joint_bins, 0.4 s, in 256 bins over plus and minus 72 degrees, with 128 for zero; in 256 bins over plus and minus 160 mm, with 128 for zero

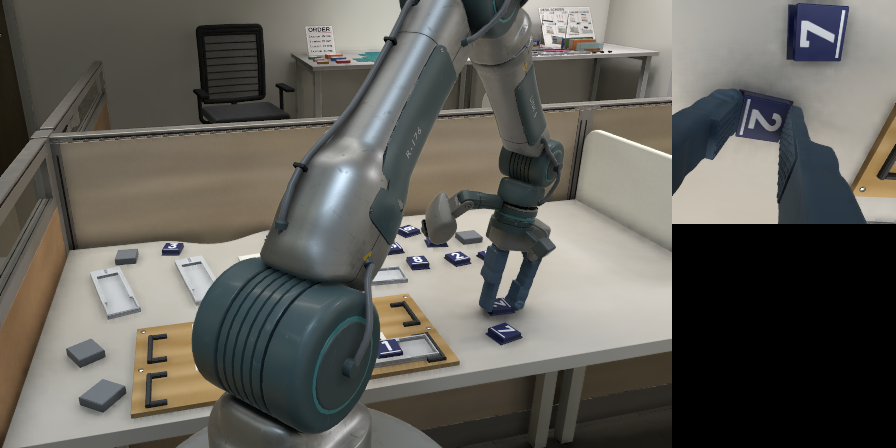R joints 61 40 98 9 50 -55, 313 -459 22, 3 18 -98, 21 96 18, 35. Torso joints 60. Base. Camera -401 147 532, 84 -38 -38, -41 -91 0

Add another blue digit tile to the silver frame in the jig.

127 113 142 132 124 156 76 128 128 128 128
